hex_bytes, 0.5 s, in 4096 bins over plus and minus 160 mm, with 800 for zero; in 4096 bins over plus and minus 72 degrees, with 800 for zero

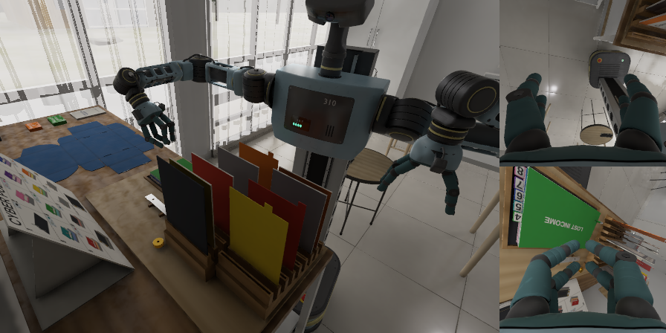R -256 408 760, 56 75 -35, 75 -64 -17, 7, tips 19 -11 131, 19 11 131, -19 12 131, -19 -12 131. L 383 342 446, 0 100 0, -85 0 53, 112, tips 19 66 131, 19 -66 131, -19 -66 131, -19 66 131. Base. Camera 576, 3 55 84, 100 -5 0

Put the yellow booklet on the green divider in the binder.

349BDB77D9599075A4EDF8007F4807800800800800800800800800800805800801800800800000800800800800800800800800800800800800800800800
